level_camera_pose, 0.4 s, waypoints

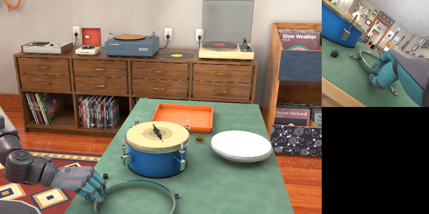R -175 570 818, 55 83 7, 84 -55 -5, 17, tips 16 31 120, 20 67 122, 3 61 122, -12 60 119, -28 68 108. Base. Camera 592, 0 35 94, 100 0 0
R456643454555583507584445495017t500500500i500500500m500500500r500500500l500500500 B500500500

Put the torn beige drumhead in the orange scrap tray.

R456641454555583507584445495025t499498501i501504500m501505501r499506501l500503500
